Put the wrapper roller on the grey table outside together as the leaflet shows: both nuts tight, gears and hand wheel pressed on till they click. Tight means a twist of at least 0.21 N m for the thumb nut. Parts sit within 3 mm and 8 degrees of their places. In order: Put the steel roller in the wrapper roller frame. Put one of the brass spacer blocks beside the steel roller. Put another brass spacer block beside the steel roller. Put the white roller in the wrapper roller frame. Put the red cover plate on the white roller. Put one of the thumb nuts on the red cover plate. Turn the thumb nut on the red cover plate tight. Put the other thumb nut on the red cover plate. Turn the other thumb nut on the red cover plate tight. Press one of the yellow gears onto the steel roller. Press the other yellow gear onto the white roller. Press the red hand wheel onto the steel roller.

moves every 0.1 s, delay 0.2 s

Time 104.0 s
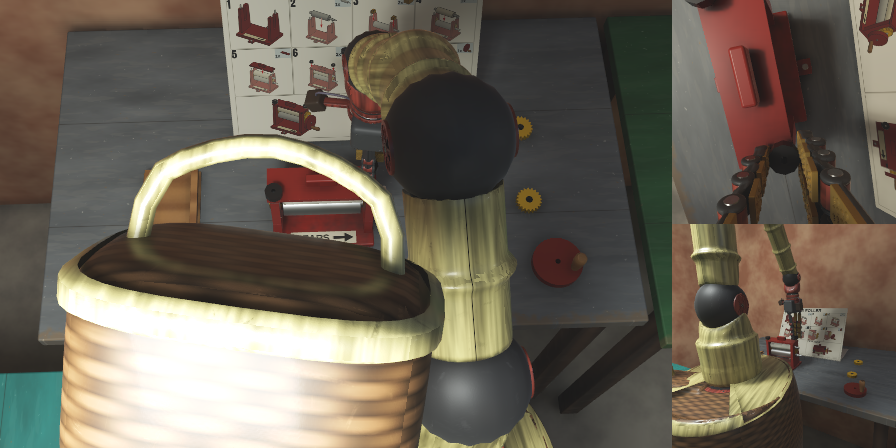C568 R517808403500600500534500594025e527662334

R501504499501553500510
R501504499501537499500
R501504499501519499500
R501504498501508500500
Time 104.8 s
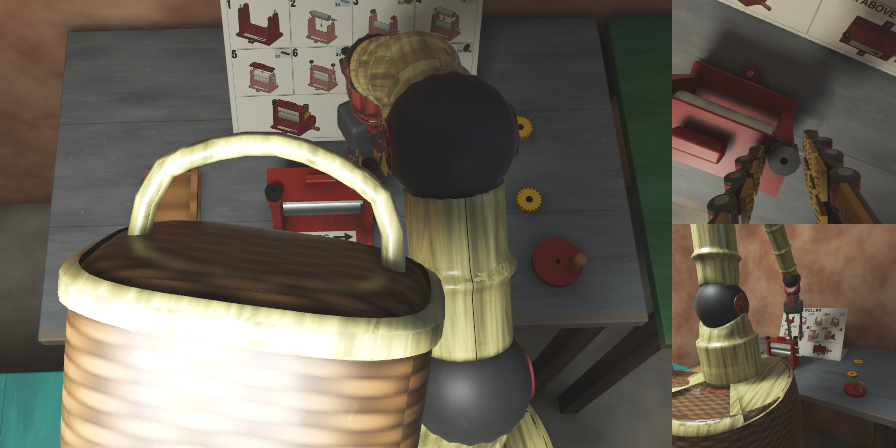C568 R517809403500600501590499543035e527663334

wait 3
R500500499
hold
R500500499
hold
hold
R500500499500477500500
R500500499499453500500
R501501499499443500500
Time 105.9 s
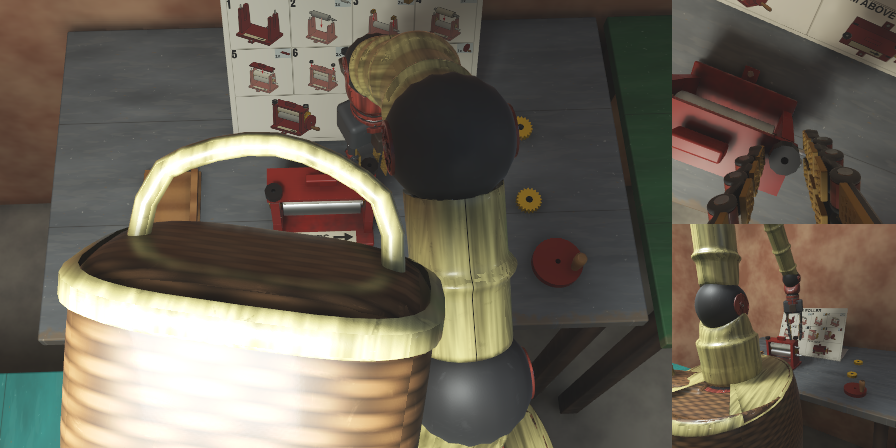C568 R517809403500600501589499546035e527663334

R501501499500443500500
R501501499500443500500
R500500499500443500500
R500500499500443500500
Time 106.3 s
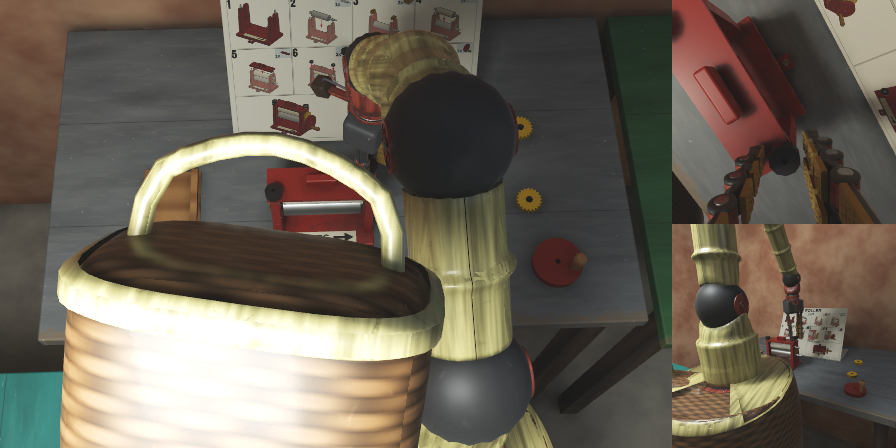C568 R517809403501600501526499596035e527663334

R501500499499444500500
R501501499499444500500
R501501500500443500500
R501501499500443500500
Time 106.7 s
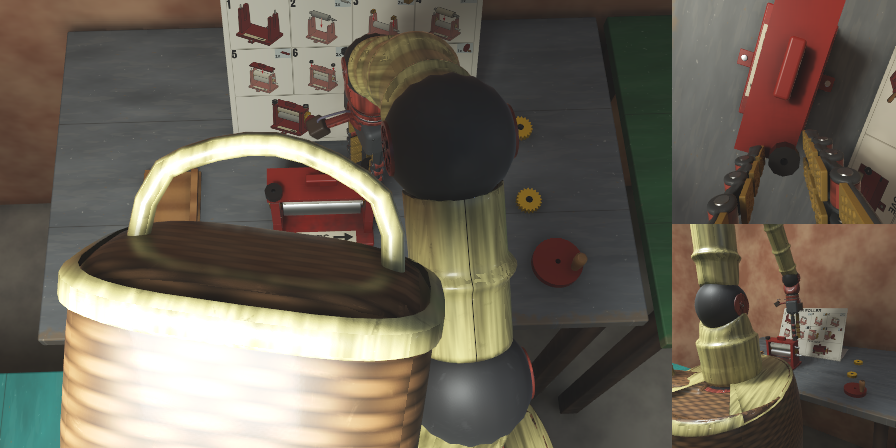C568 R517809403501600501446500584035e527663334

R501500499499443500500
R500500499499443500500
R500500500500443500500
R500501499500443500500
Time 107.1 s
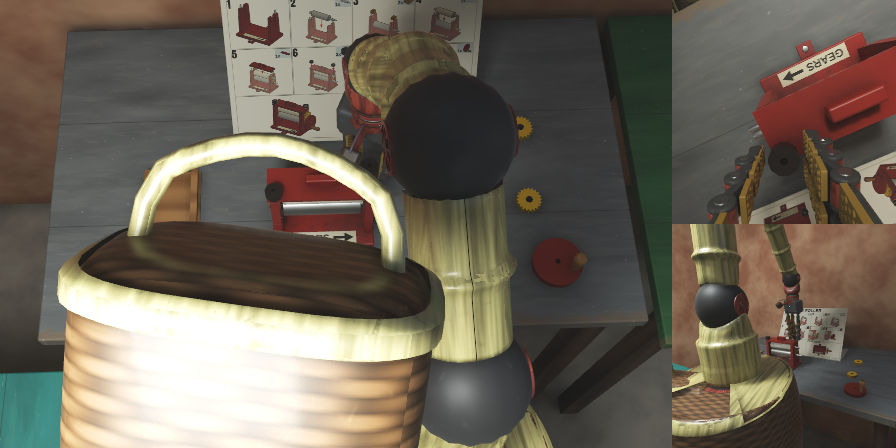C568 R517809403501600500401501516035e527663334

R501501499499443500500
R501501499499443500500
R501500500500443500500
R500500499500444500500
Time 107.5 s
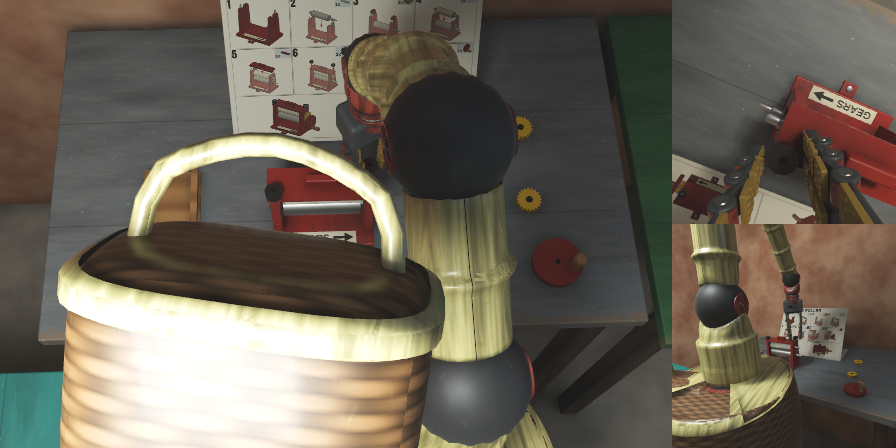C568 R517809403501600500422501437035e527663334

R500500499500444500500
R500501499500443500500
R501501499499443500500
R501501499499443500500
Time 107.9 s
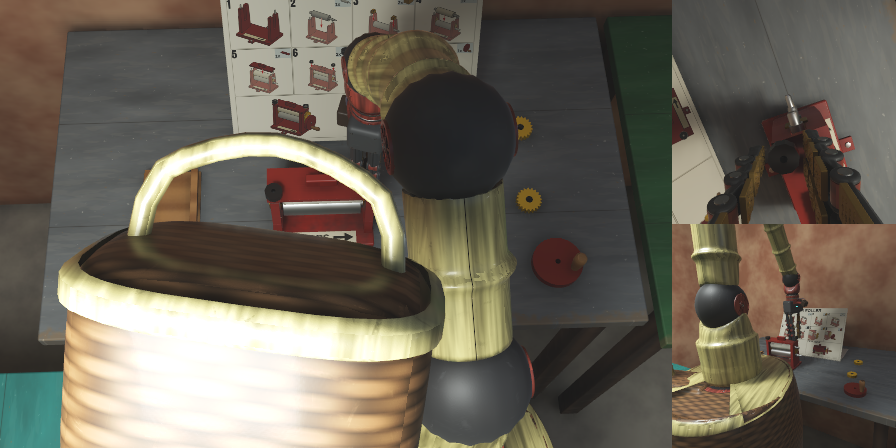C568 R517809403501600501494501400035e527663334

R501500499500443500500
R500500499500443501500
R500500499500445500486
R501501499500455500500
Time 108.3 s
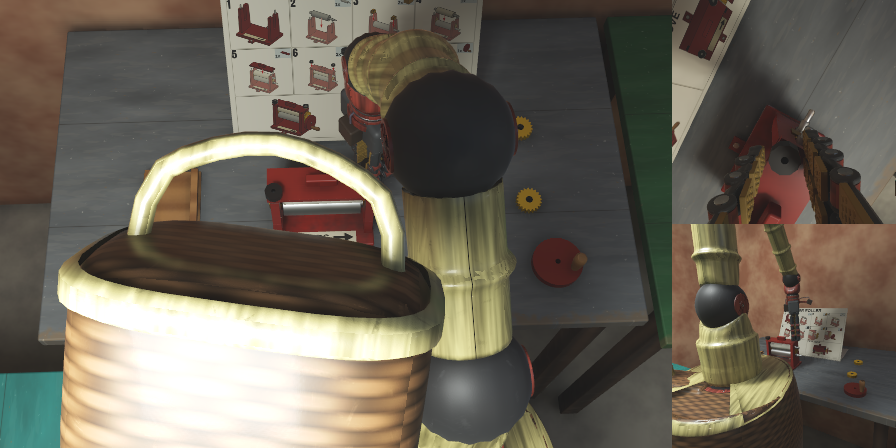C568 R517809403501600501570500429035e527662334

R501501499500467500500
R501500499500482500500
R500500499500495500500
R500500499500508500500
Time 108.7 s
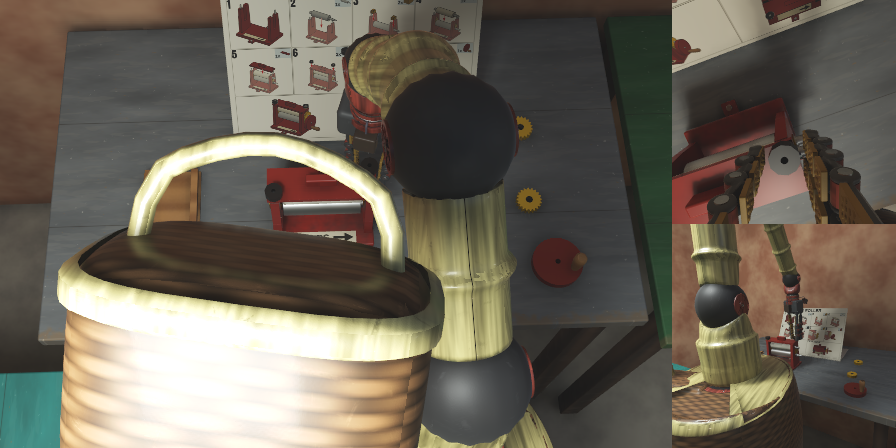C568 R517809403501600501598500481033e527662334

R500501499500519500500
R500501499500535500500
R500501499500549500494
R500501499500555500500e500498504
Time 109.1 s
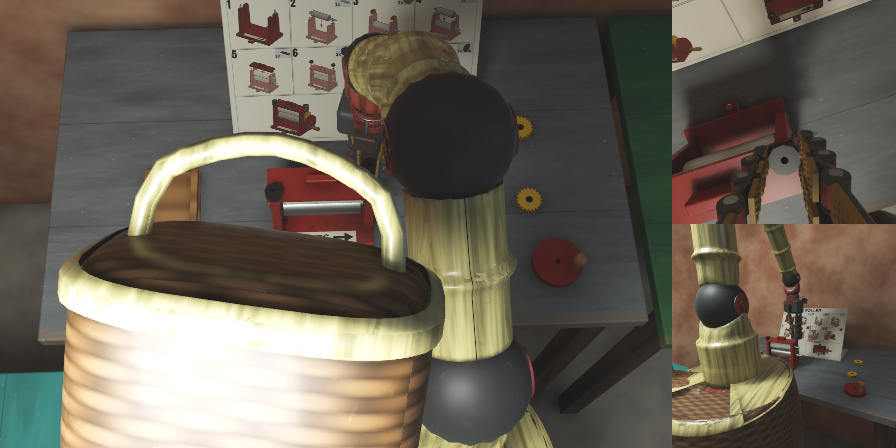C568 R517809403501600501593500464025e527663334

R500501499501557500500
R500501499501557500500
R500501499501557500500
R500500499501557501500
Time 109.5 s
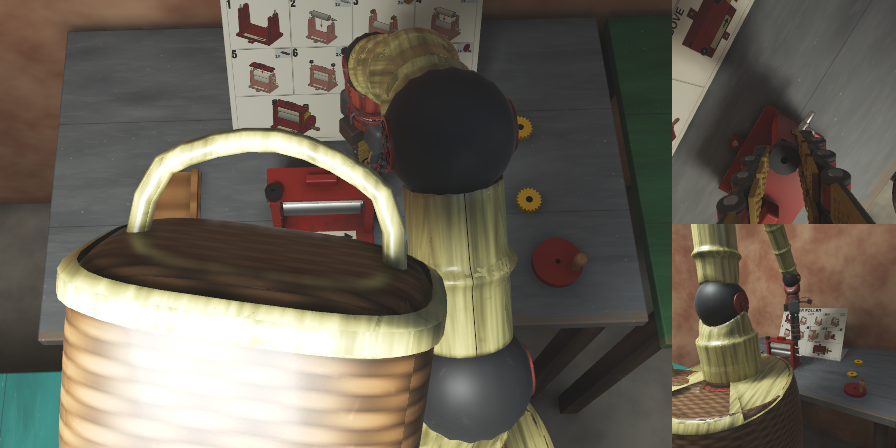C568 R517809403501600501538500408025e527662335

R500500499501557501500
R500500499501557500500
R500500499501557500500
R500500499501557500500
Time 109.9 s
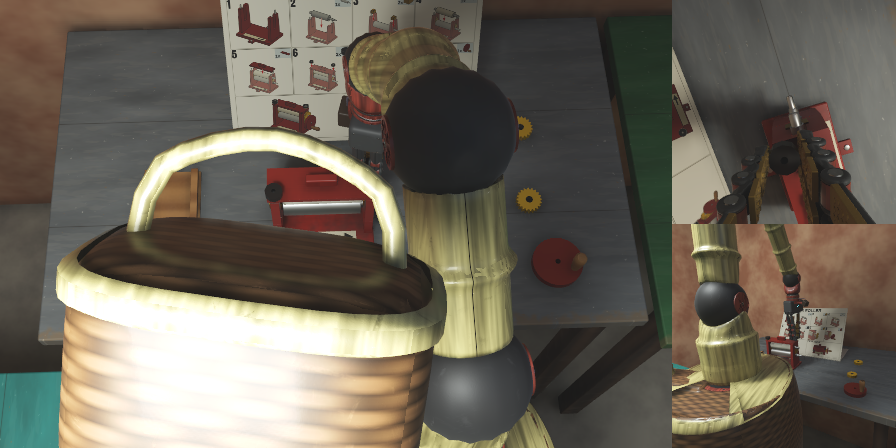C568 R517809403501600500457501410025e527662335

R500500499501557500500
R500500499501557500500
R500500499501557500500
R500500499501557500500
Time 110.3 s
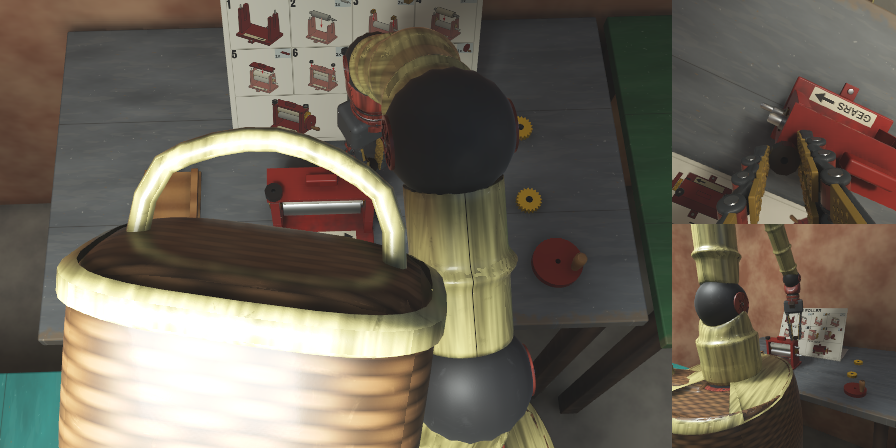C568 R517809403500600500408501462025e527662335

R500500499501557500500
R500500499501557499500
R500500499500556500500
R500500499500556500500
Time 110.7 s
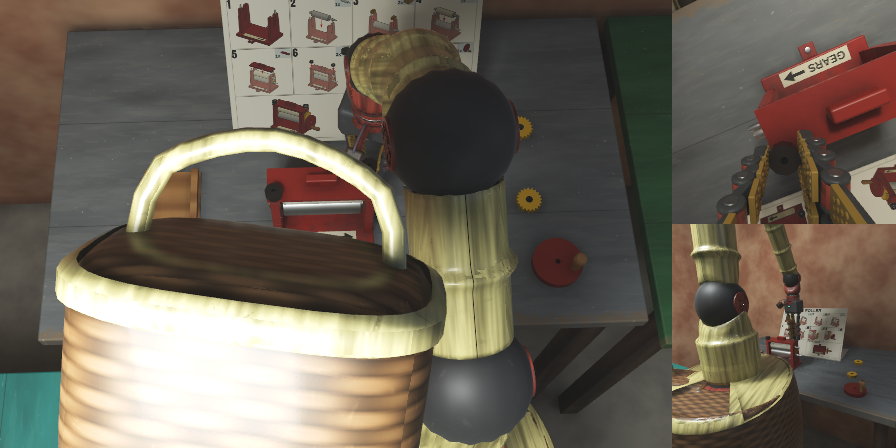C568 R517809403500600501410500543025e527662334

R500500499500557500500
R500500499501557500500
R500500499501557500500
R500500499501557500500
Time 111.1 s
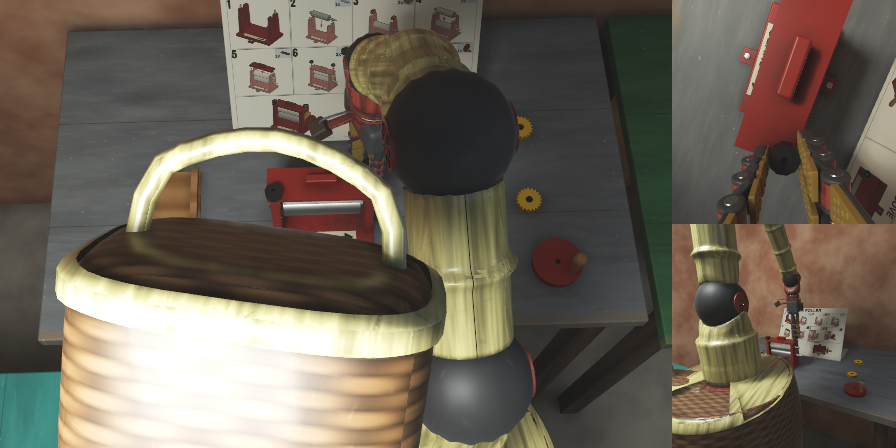C568 R517809403500600500471500596025e527662334

R500500499501557500500
R500500499501557500500
R500500499501554500510
R500500499500537500500
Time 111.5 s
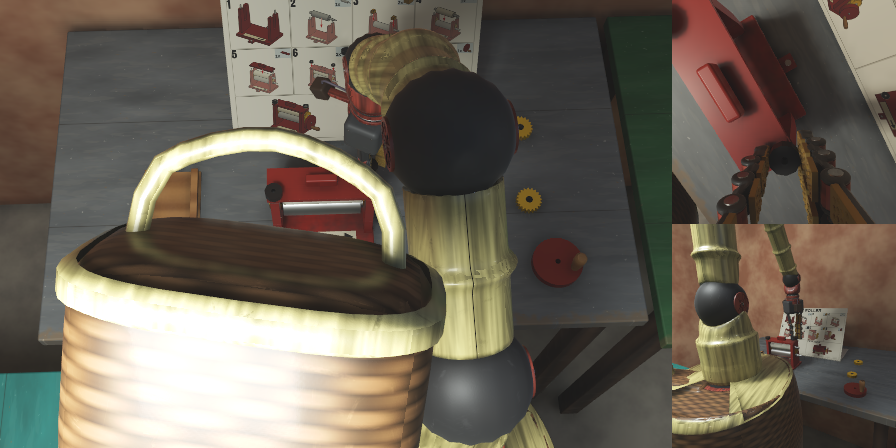C568 R517809403500600501560499580025e527662334

R500500499500519500500
R500500499500507500500
hold
R501499499
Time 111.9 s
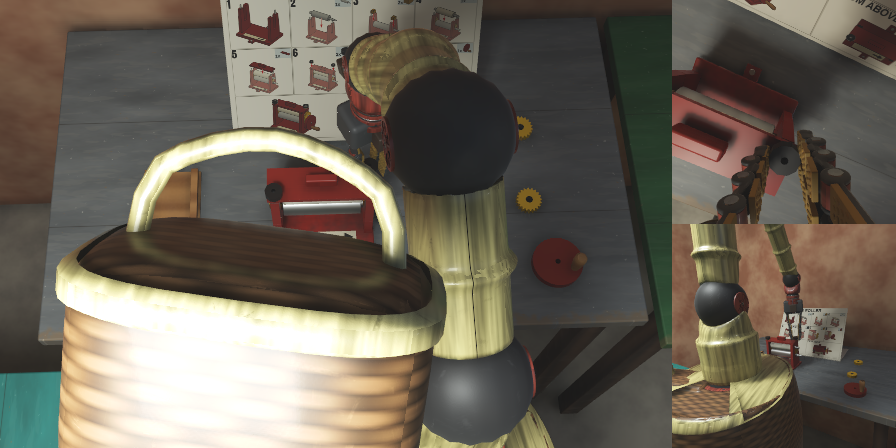C568 R517809403500600501590499544026e527662334

R501500499
hold
hold
R501501499500477500500
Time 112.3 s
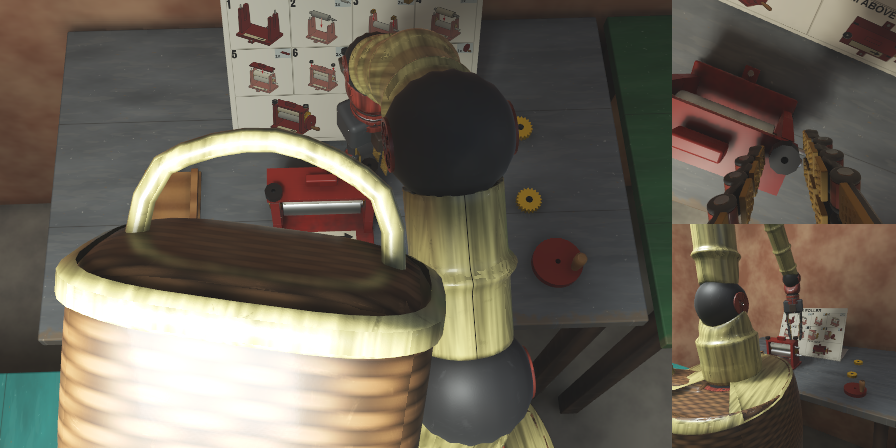C568 R517809403500600500590499544035e527662334

R501500499500454500500
R500500499500444500500
R500500499500443500500
R501501499500443500500
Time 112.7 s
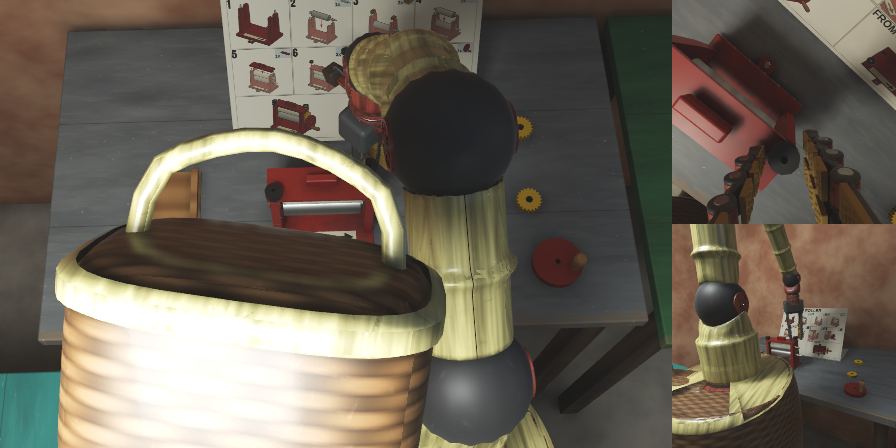C568 R517809403501600501555499583035e527662334

R501501499499443500500
R501500499499443500500
R500500499500443500500
R500500499500443500500
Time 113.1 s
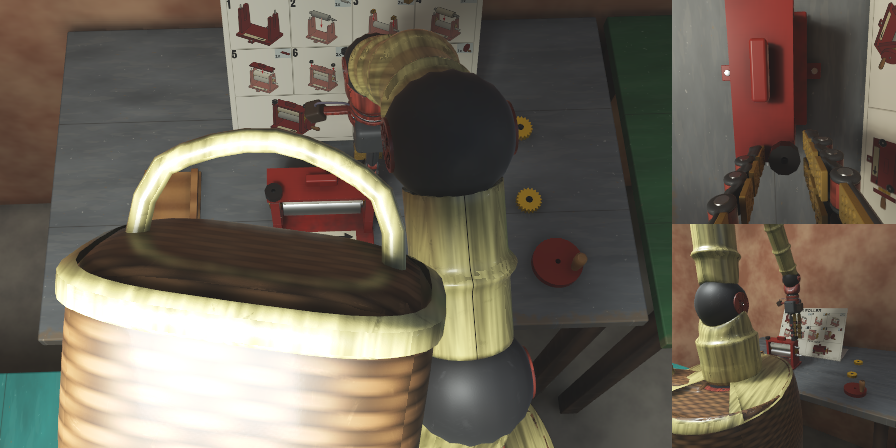C568 R517809403501600501475500597035e527662334

R501501499499443500500
R501501500499443500500
R501501500499443500500
R500500499500443500500
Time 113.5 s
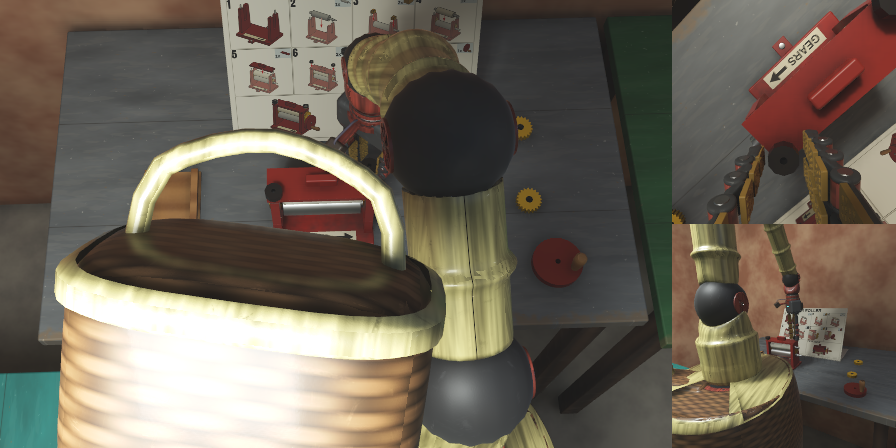C568 R517809403501600501411500546035e527662334

R500500499500443501500
R501500499500443500500
R501501499500444500500
R500501499499444500500
